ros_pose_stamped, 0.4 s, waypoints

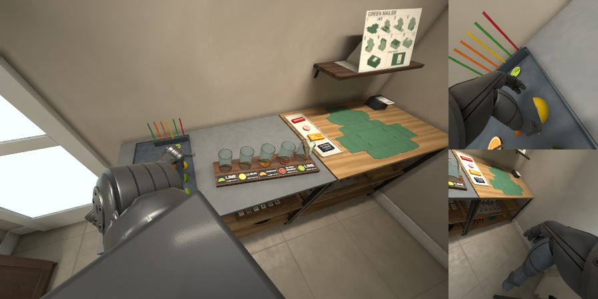R 386 -390 1310, 0 0 -100, 100 0 0, 81, tips 13 -10 103, 18 89 104, 3 90 105, -11 90 102, -24 88 86. L 251 611 912, 1 2 -100, -33 -94 -2, 68, tips 13 1 104, 20 -79 106, 6 -79 105, -8 -34 55, -18 -33 50. Base. Head 50 48. Camera 101 60 1587, 43 51 -74, 76 -64 0
right_pose: {position: {x: 0.3865, y: -0.3900, z: 1.3102}, orientation: {x: -0.707, y: -0.707, z: 0.000, w: 0.001}}
right_gripper: {position: 0.0806}
right_thumb: {thumb_x: 0.0125, thumb_y: -0.0104, thumb_z: 0.1033}
right_index: {index_x: 0.0178, index_y: 0.0890, index_z: 0.1043}
right_middle: {middle_x: 0.0033, middle_y: 0.0896, middle_z: 0.1053}
right_ring: {ring_x: -0.0106, ring_y: 0.0899, ring_z: 0.1022}
right_little: {little_x: -0.0237, little_y: 0.0878, little_z: 0.0858}
left_pose: {position: {x: 0.2514, y: 0.6111, z: 0.9123}, orientation: {x: -0.986, y: 0.166, z: -0.003, w: 0.008}}
left_gripper: {position: 0.0683}
left_thumb: {thumb_x: 0.0128, thumb_y: 0.0015, thumb_z: 0.1044}
left_index: {index_x: 0.0204, index_y: -0.0794, index_z: 0.1055}
left_middle: {middle_x: 0.0055, middle_y: -0.0794, middle_z: 0.1052}
left_ring: {ring_x: -0.0082, ring_y: -0.0335, ring_z: 0.0553}
left_little: {little_x: -0.0181, little_y: -0.0326, little_z: 0.0504}
base: {forward: 0.0000, left: 0.0000, turn_left: 0.000}
head: {pan: 0.870, tilt: 0.839}

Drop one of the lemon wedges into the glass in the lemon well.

right_pose: {position: {x: 0.3867, y: -0.3900, z: 1.3102}, orientation: {x: -0.707, y: -0.707, z: 0.000, w: 0.001}}
left_pose: {position: {x: 0.2515, y: 0.6107, z: 0.8754}, orientation: {x: -0.986, y: 0.167, z: -0.003, w: 0.009}}
left_gripper: {position: 0.0473}
left_thumb: {thumb_x: 0.0129, thumb_y: -0.0110, thumb_z: 0.1045}
left_index: {index_x: 0.0203, index_y: -0.0681, index_z: 0.1055}
left_middle: {middle_x: 0.0055, middle_y: -0.0670, middle_z: 0.1052}
left_little: {little_x: -0.0176, little_y: -0.0333, little_z: 0.0500}
